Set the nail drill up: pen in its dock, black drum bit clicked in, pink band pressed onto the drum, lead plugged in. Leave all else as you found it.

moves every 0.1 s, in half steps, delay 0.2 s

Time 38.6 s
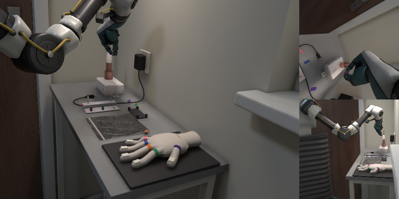C520 R467536491527592529422503563000t515537624i516556625m506544569r490541561l479540555e430529413

R475464584494514495500
R478482572496510494500
R484500550500506496500
R490512529502504498500
R495514512
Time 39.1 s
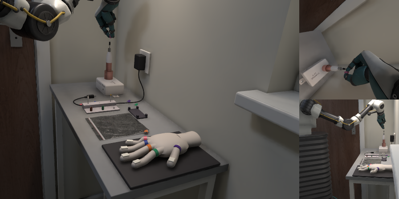C520 R462529510532592521429509570000t515537624i516556625m506544569r490541561l479540555e421513430

R496508504
R498502500
hold
hold
R498498498
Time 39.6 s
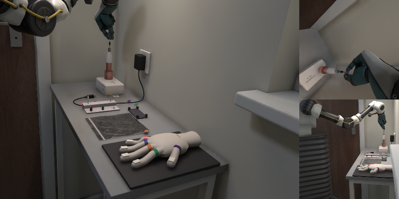C520 R461532513533592521430509571000t515537624i516556625m506544569r490541561l479540555e420514430

R498498498500500502500
R498502496502500506500
R498504496505500508500
R498508498
R498510500
R496512500
